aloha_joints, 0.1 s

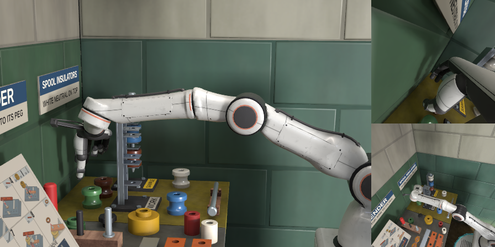R joints 2 58 40 -73 73 70, 912 -198 110, 24 -21 -95, 28 -92 27, 71, tips 21 20 177, 34 113 178, 9 113 178, -14 57 94, -30 55 84. Torso joints 438. Base. Camera 311 1323 570, 17 -97 -20, -99 -17 0
[0.040, 1.005, 0.699, -1.278, 1.278, 1.222, 0.52, 0.021, 0.020, 0.177, 0.034, 0.113, 0.178, 0.009, 0.113, 0.178, -0.014, 0.057, 0.094, -0.030, 0.055, 0.084, 0.438, 0.000, 0.000, 0.000]

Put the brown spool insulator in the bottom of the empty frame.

[0.039, 1.031, 0.626, -1.265, 1.345, 1.001, 0.52, 0.022, 0.020, 0.177, 0.034, 0.113, 0.178, 0.009, 0.113, 0.178, -0.014, 0.057, 0.094, -0.030, 0.055, 0.085, 0.438, 0.000, 0.000, 0.000]
